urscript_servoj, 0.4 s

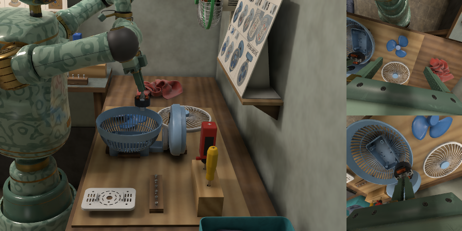R joints 115 11 -95 110 124 -109 149, 424 2 231, 28 -8 -96, 26 96 0, 5. L joints 131 55 -95 129 -101 116 -144, 351 211 310, 0 0 -100, 0 100 0, 110. Torso joints 297. Base. Camera 449 -1219 700, 7 90 -43, 100 -6 4
servoj([1.9995, 0.1838, -1.6541, 1.9183, 2.1592, -1.9103, 2.6078]) # right
rq_move(243) # right
servoj([2.2862, 0.9558, -1.6636, 2.2570, -1.7691, 2.0248, -2.5103]) # left
rq_move(0) # left
set_torso([0.297])
set_base([0.000, 0.000, 0.0000])

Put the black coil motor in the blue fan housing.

servoj([1.9167, 0.3213, -1.7563, 2.2043, 1.9865, -1.8525, 2.7336]) # right
rq_move(255) # right
servoj([2.2873, 0.9559, -1.6639, 2.2578, -1.7697, 2.0257, -2.5103]) # left
set_base([0.000, 0.000, 0.0002])
